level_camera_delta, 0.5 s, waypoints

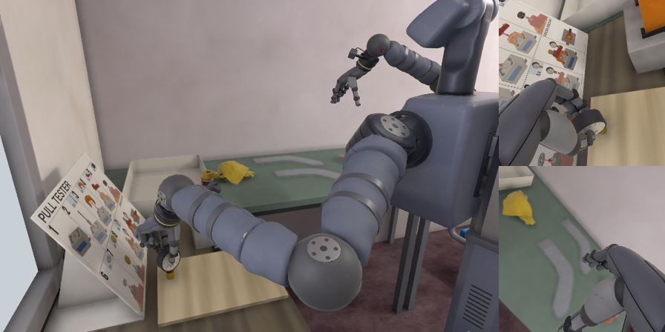R 365 139 1172, 0 100 0, -54 0 84, 96, tips 15 -12 123, 21 106 124, 4 106 125, -13 107 122, -28 104 102. L -200 429 617, 1 100 -1, 69 -1 -72, 19, tips 15 -27 124, 24 -62 125, 6 -60 126, -10 -40 66, -22 -39 59. Base. Camera 505, 0 32 95, 100 1 0

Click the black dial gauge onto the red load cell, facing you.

R500500500 L500500500500500500482t503469488i498515495m499515493r500500497l501500497 B500500500
